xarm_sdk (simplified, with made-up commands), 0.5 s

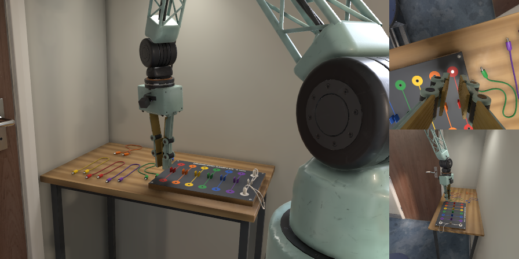R 549 -500 883, -4 -5 -100, 92 -39 -2, 20. Base. Camera 85 531 1284, 32 -91 -25, -94 -34 3
arm.set_servo_cartesian([549.0, -499.7, 882.6, -178.9, 3.5, 67.4])
arm.set_gripper_position(95)
base.move(0.0, 0.0, 0.0)

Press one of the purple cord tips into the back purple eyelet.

arm.set_servo_cartesian([675.3, -503.6, 862.5, -180.3, 3.5, 91.7])
base.move(0.0, -0.2, 0.0)
